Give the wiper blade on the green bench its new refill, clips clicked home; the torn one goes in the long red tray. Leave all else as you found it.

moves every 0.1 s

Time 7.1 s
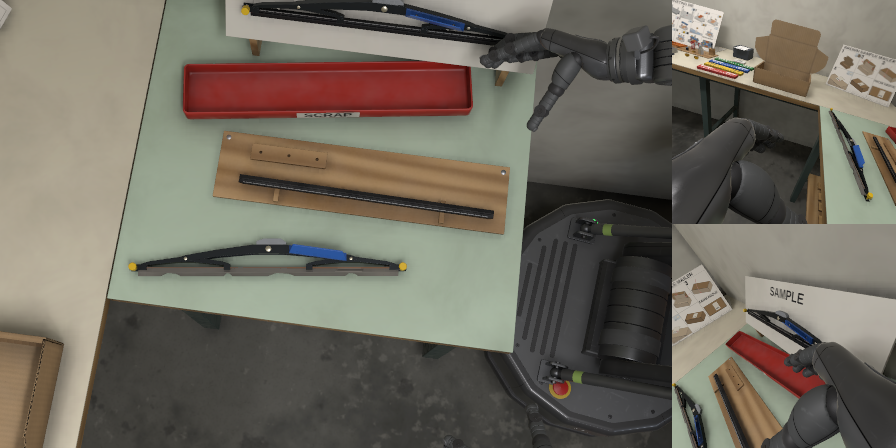C577 R561772362430554453454516587096t515488623i521606624m504606625r487607622l472604602e663796378 L550777248467563570593508537096t515512623i521394624m504394625r487393622l472396602e660783218

R499500501 L499499501
B499502498
B498508493
B496516486
L499501498 B493524480
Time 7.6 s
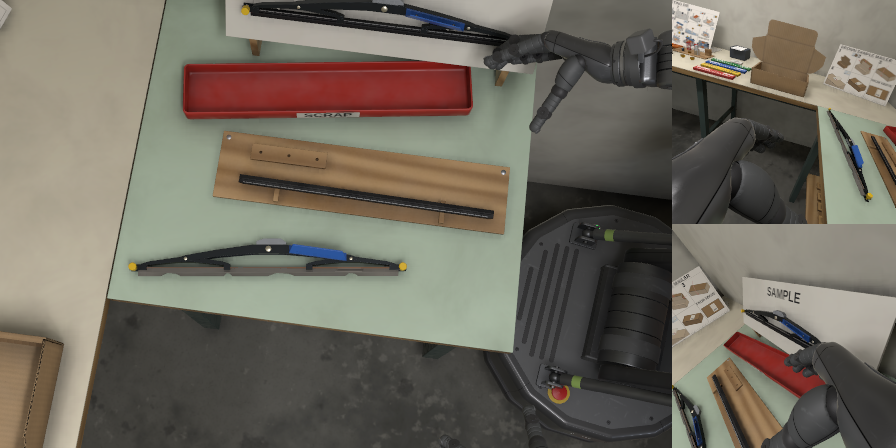C577 R563772361428553455457516589096t515488623i521606624m504606625r487607622l472604602e665796374 L549777247469563571594509534096t515512623i521394624m504394625r487393622l472396602e658783214

B491532473
B490540467
B489546461
B487552456
B487556453
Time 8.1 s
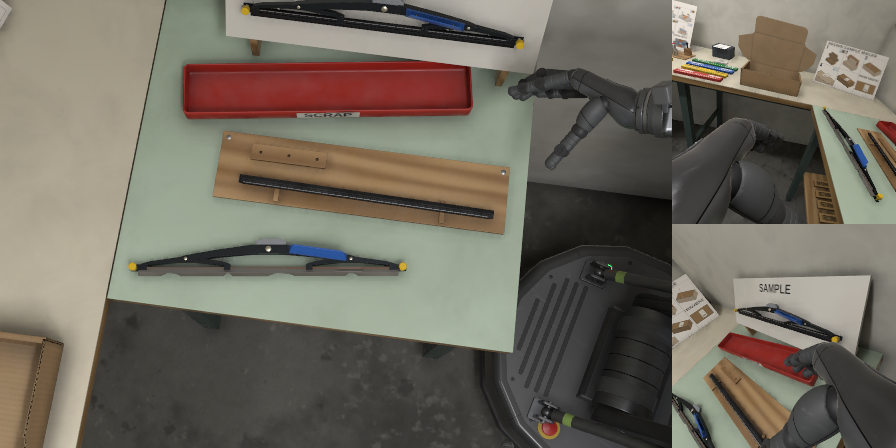C577 R570772348423553466469516594096t515488623i521606624m504606625r487607622l472604602e672796349 L540777237479563575597508521096t515512623i521394624m504394625r487393622l472396602e645783191

B486560449
B485563446
B485565445
B485567444
B485566445
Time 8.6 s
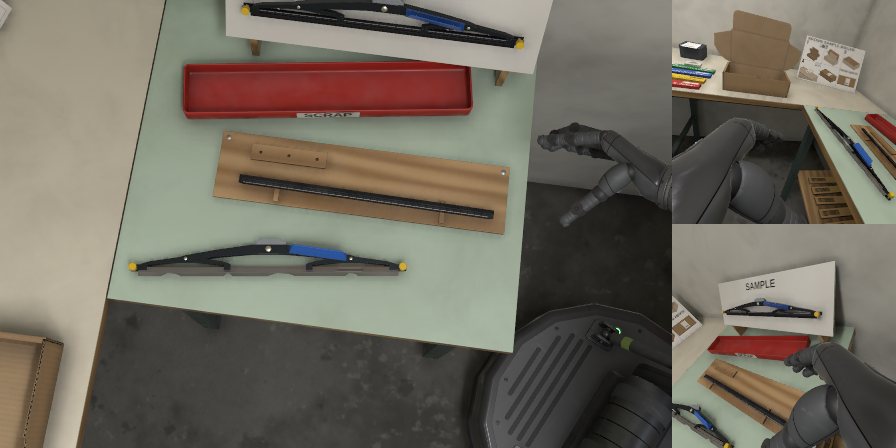C577 R576772328417553482489516598096t515488623i521606624m504606625r487607622l472604602e676796310 L524777226494563577600508500096t515512623i521394624m504394625r487393622l472396602e618783161

B485565445
B485562447
B486559450
B487554454
B488549458
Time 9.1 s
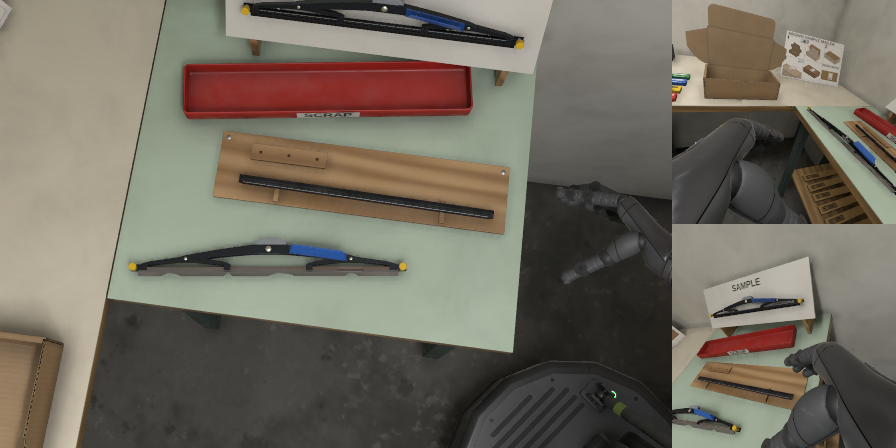C577 R577772311416554497506515599096t515488623i521606624m504606625r487607622l472604602e673796272 L509777219508563577598508483096t515512623i521394624m504394625r487393622l472396602e587783137

B489543463
B490537469
B492529475
B495521482
B497514489
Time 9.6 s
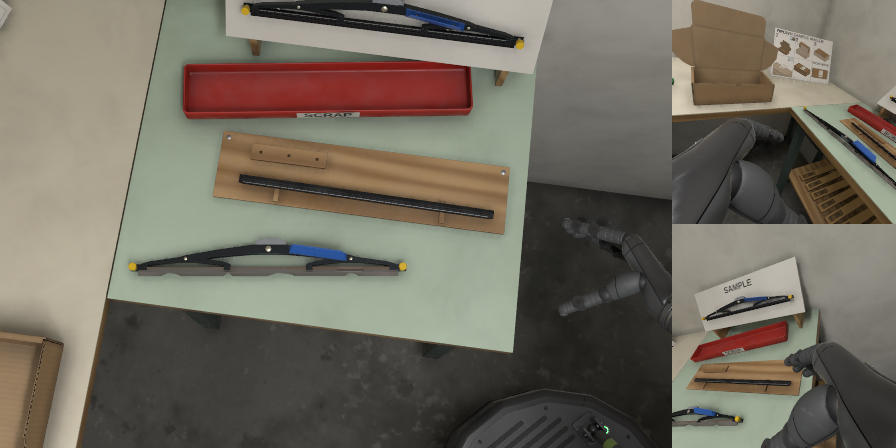C577 R577772300416554506517515597096t515488623i521606624m504606625r487607622l472604602e668796251 L499777216516563576596508472096t515512623i521394624m504394625r487393622l472396602e568783126

B498506495
B501504496
B504509491
B506518484
B508526478
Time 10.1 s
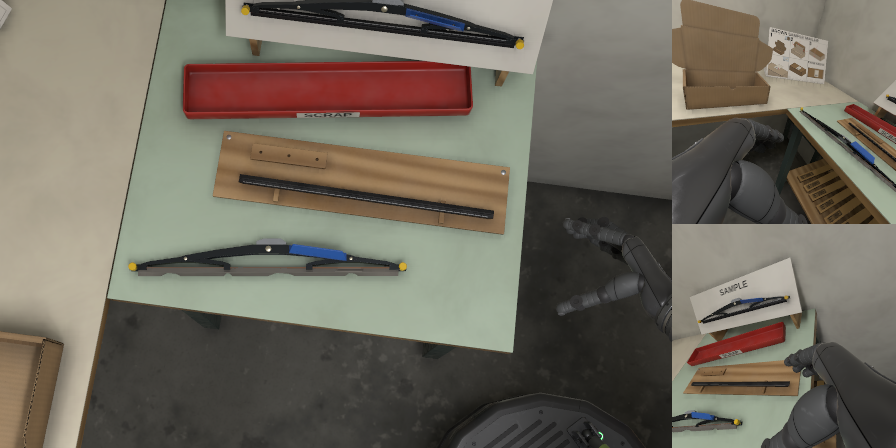C577 R577772300416553509521516596096t515488623i521606624m504606625r487607622l472604602e665796247 L495777219519563575595509469096t515512623i521394624m504394625r487393622l472396602e560783125

B511533472
B514539466
B517546460
B518550456
B520554452
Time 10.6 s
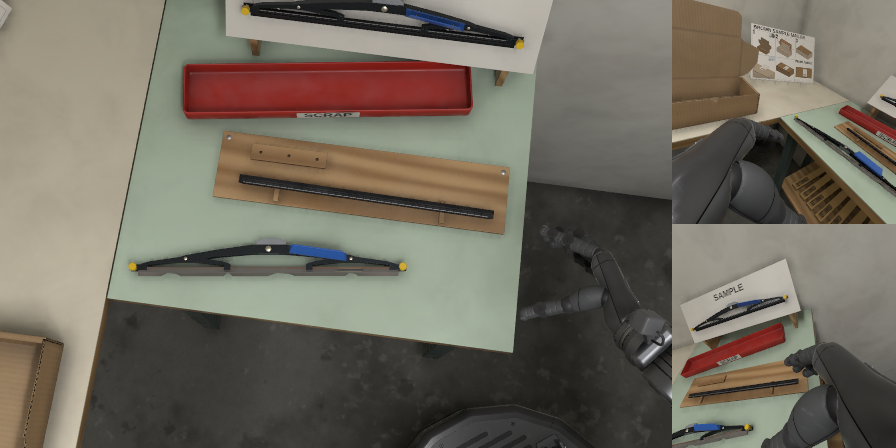C577 R566772298418553521534516593096t515488623i521606624m504606625r487607622l472604602e648796234 L474777230530563572589508456096t515512623i521394624m504394625r487393622l472396602e528783127

B522558449
B523561446
B524563445
B525565443
B525565443
